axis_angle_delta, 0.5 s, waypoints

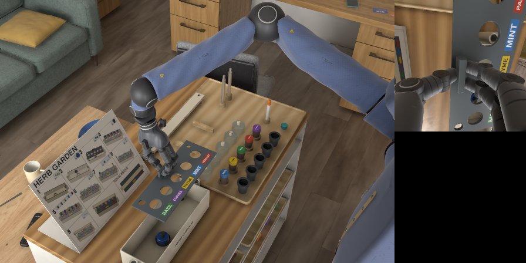R 814 6 166, -24 -1 -97, -97 -1 24, 7, tips 0 -15 176, 15 14 177, -15 14 177. Base. Camera 131 930 1407, 37 -63 -68, -86 -51 0

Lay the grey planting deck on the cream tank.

position: -3.9 11.1 -1.2; rotation: 0.91 0.42 -0.05 0.4; gripper: 0.0; thumb: 0.0 2.3 -1.2; index: 0.0 -1.8 -0.8; middle: 0.0 -1.8 -0.8
base: 0.0 0.1 0.0
